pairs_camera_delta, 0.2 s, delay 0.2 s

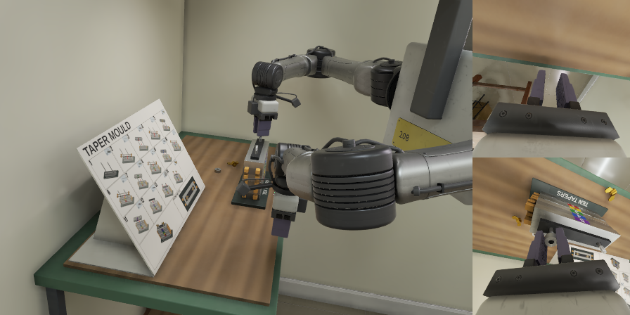R 79 -84 1155, -8 92 39, 34 39 -86, 19. L 105 165 867, -10 92 39, 18 -37 91, 23. Base. Camera 542, 8 -92 -38

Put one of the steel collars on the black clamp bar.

R: position x=+0 y=+6 z=+2 grip=-11 | L: position x=+0 y=+0 z=+0 | base forward=+0 left=+0 turn_left=+0.0
